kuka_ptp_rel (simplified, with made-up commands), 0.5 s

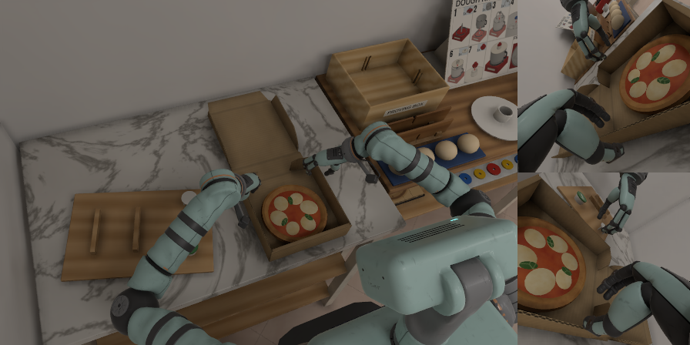R joints 49 48 -26 108 94 -85 7, 529 -139 91, 17 1 -99, 41 91 8, 35, tips 12 15 104, 18 63 105, 4 63 105. L joints 57 43 -37 109 85 -83 19, 524 72 91, 16 0 -99, -45 89 -7, 35, tips 12 -16 104, 17 -63 105, 3 -63 105. Torso joints 221. Base. Camera 35 320 1009, 49 -28 -83, -37 -92 9

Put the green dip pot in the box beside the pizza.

R: PTP_REL {A1 0.11, A2 -0.22, A3 -0.07, A4 -0.60, A5 0.04, A6 0.05, A7 -0.38}
L: PTP_REL {A1 0.06, A2 -0.21, A3 -0.04, A4 -0.59, A5 0.05, A6 0.13, A7 -0.42}
L: GRIP(34.5)
SET_base({forward -0.1, left -0.1, turn_left 0.00})
